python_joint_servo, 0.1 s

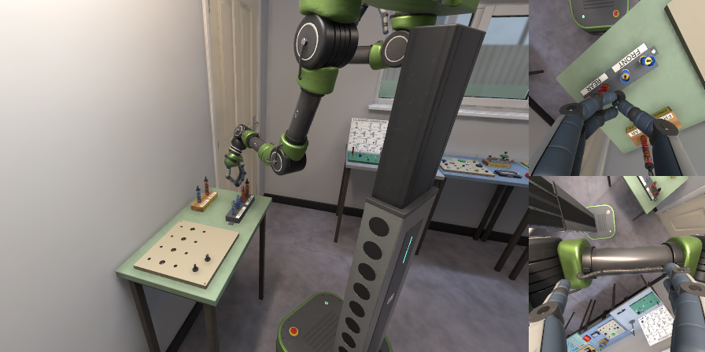R joints 3 81 130 2 110 -1, 250 -232 1642, 0 0 -100, 100 0 0, 126, tips 0 -75 146, 12 74 147, -12 74 147. L joints -8 14 83 -34 -96 -93, 552 199 992, -2 -10 -99, 13 99 -10, 0, tips 0 9 145, 12 -9 147, -12 -5 145. Torso joints 833. Base. Camera -365 775 1537, 70 -57 -43, -63 -78 2
right.servo_j([0.046, 1.408, 2.264, 0.032, 1.914, -0.024])
right.gripper.move(0.126)
right.move_thumb(0.000, -0.075, 0.146)
right.move_index(0.012, 0.074, 0.147)
right.move_middle(-0.012, 0.074, 0.147)
left.servo_j([-0.148, 0.238, 1.453, -0.602, -1.683, -1.628])
left.gripper.move(0.000)
left.move_thumb(0.000, 0.009, 0.145)
left.move_index(0.012, -0.009, 0.147)
left.move_middle(-0.012, -0.005, 0.145)
torso.move(0.833)
base.move(0.000, 0.000, 0.000)

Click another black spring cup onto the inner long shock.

right.servo_j([0.046, 1.409, 2.265, 0.031, 1.912, -0.024])
left.servo_j([-0.216, 0.314, 1.354, -0.595, -1.669, -1.599])
left.move_thumb(0.000, 0.006, 0.144)
left.move_index(0.012, -0.004, 0.145)
